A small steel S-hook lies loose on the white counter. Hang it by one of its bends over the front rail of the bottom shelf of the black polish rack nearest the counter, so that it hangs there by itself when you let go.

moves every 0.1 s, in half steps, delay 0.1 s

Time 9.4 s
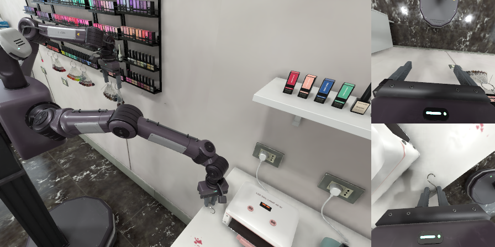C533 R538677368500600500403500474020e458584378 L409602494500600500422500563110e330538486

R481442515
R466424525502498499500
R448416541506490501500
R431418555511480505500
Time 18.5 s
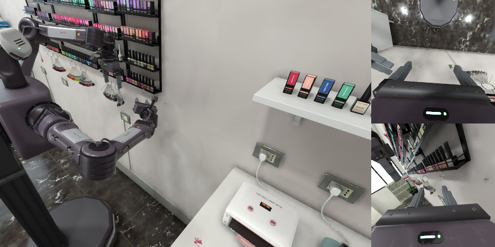C533 R448617483463500593586538535045e445598346 L409602494500600500422500563110e330538486

hold
hold
hold
hold
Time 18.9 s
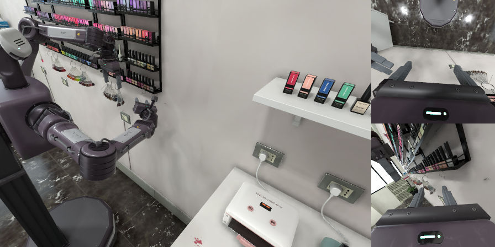C533 R448617483463500593586538535045e445598346 L409602494500600500422500563110e330538486

hold
hold
hold
hold
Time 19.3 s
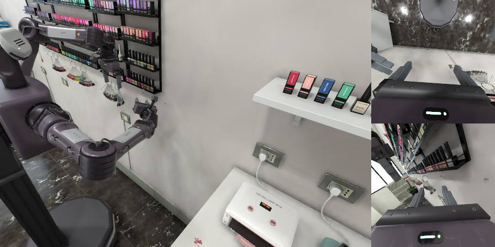C533 R448617483463500593586538535045e445598346 L409602494500600500422500563110e330538486

done
